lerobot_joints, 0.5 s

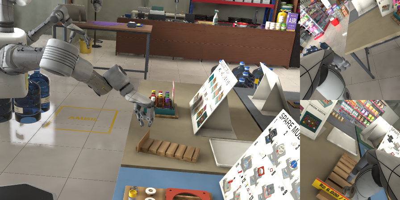R joints 81 93 -103 131 36 -70 111, 579 -449 106, 11 -8 -99, 80 -59 13, 4, tips 16 36 134, 17 65 136, 7 47 80, -10 44 71. L joints 2 74 34 132 79 -98 33, 453 499 247, 0 0 -100, -100 0 0, 104, tips 9 10 133, 25 -112 135, 7 -113 135, -11 -113 131. Torso joints 627. Base. Camera 97 -1680 655, 35 88 -32, 93 -35 7
{"right_j1.pos": 80.8, "right_j2.pos": 92.6, "right_j3.pos": -102.6, "right_j4.pos": 130.7, "right_j5.pos": 35.9, "right_j6.pos": -70.2, "right_j7.pos": 111.3, "right_grip.pos": 4, "right_thumb_x.pos": 16.2, "right_thumb_y.pos": 36.1, "right_thumb_z.pos": 134.1, "right_index_x.pos": 16.7, "right_index_y.pos": 65.2, "right_index_z.pos": 135.8, "right_middle_x.pos": 7.1, "right_middle_y.pos": 46.7, "right_middle_z.pos": 80.3, "right_ring_x.pos": -10.5, "right_ring_y.pos": 43.6, "right_ring_z.pos": 71.4, "left_j1.pos": 1.8, "left_j2.pos": 73.6, "left_j3.pos": 34.4, "left_j4.pos": 132.4, "left_j5.pos": 78.6, "left_j6.pos": -97.6, "left_j7.pos": 32.7, "left_grip.pos": 100, "left_thumb_x.pos": 8.8, "left_thumb_y.pos": 9.9, "left_thumb_z.pos": 133.1, "left_index_x.pos": 24.9, "left_index_y.pos": -112.5, "left_index_z.pos": 134.8, "left_middle_x.pos": 6.5, "left_middle_y.pos": -112.6, "left_middle_z.pos": 135.3, "left_ring_x.pos": -11.3, "left_ring_y.pos": -113.2, "left_ring_z.pos": 131.3, "t1.pos": 626.6, "forward.pos": 0.0, "left.pos": 0.0, "turn_left.pos": 0.0}

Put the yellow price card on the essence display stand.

{"right_j1.pos": 78.6, "right_j2.pos": 92.3, "right_j3.pos": -104.7, "right_j4.pos": 129.9, "right_j5.pos": 31.9, "right_j6.pos": -68.4, "right_j7.pos": 114.1, "right_grip.pos": 4, "right_thumb_x.pos": 16.3, "right_thumb_y.pos": 35.7, "right_thumb_z.pos": 134.7, "right_index_x.pos": 16.7, "right_index_y.pos": 65.1, "right_index_z.pos": 135.8, "right_middle_x.pos": 7.1, "right_middle_y.pos": 46.8, "right_middle_z.pos": 80.5, "right_ring_x.pos": -10.5, "right_ring_y.pos": 43.6, "right_ring_z.pos": 71.5, "left_j1.pos": 1.8, "left_j2.pos": 73.6, "left_j3.pos": 34.4, "left_j4.pos": 132.4, "left_j5.pos": 78.5, "left_j6.pos": -97.6, "left_j7.pos": 32.7, "left_grip.pos": 100, "left_thumb_x.pos": 8.8, "left_thumb_y.pos": 9.9, "left_thumb_z.pos": 133.1, "left_index_x.pos": 24.9, "left_index_y.pos": -112.5, "left_index_z.pos": 134.8, "left_middle_x.pos": 6.5, "left_middle_y.pos": -112.6, "left_middle_z.pos": 135.3, "left_ring_x.pos": -11.3, "left_ring_y.pos": -113.2, "left_ring_z.pos": 131.3, "t1.pos": 627.0, "forward.pos": -0.1, "left.pos": 0.2, "turn_left.pos": 0.0}
